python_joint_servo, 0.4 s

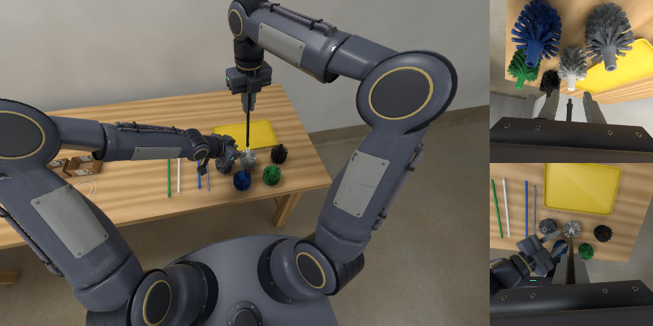R joints -15 28 13 72 -24 91 -163, 486 -116 1160, -1 0 -100, 20 -98 0, 9. L joints -8 38 23 113 -51 6 8, 464 -78 982, 35 -60 -72, 87 50 0, 40. Torso joints 531. Camera 43 -14 1533, 55 -11 -83, -20 -98 0
right.servo_j([-0.266, 0.480, 0.227, 1.248, -0.414, 1.595, -2.844])
right.gripper.move(0.009)
left.servo_j([-0.133, 0.666, 0.404, 1.970, -0.883, 0.110, 0.138])
left.gripper.move(0.040)
torso.move(0.531)

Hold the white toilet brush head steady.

right.servo_j([-0.261, 0.482, 0.227, 1.256, -0.414, 1.585, -2.846])
right.gripper.move(0.000)
left.servo_j([-0.230, 0.732, 0.297, 1.925, -0.892, 0.052, 0.169])
